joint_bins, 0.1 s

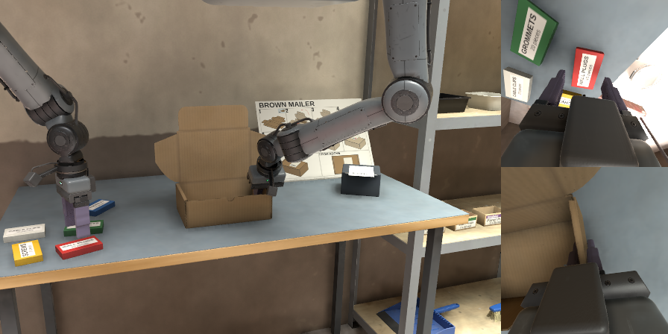R joints -2 15 -47 82 21 -47 32, 406 -110 30, 51 0 -86, -1 -100 0, 14. L joints 40 65 -96 97 -38 -25 42, 273 383 60, 0 0 -100, -94 -35 0, 71. Torso joints 648. Base. Camera -779 305 467, 92 -30 -26, -31 -95 0

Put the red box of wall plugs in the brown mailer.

128 127 128 126 128 130 129 26 128 128 128 128 128 128 128 191 128 128 128 128
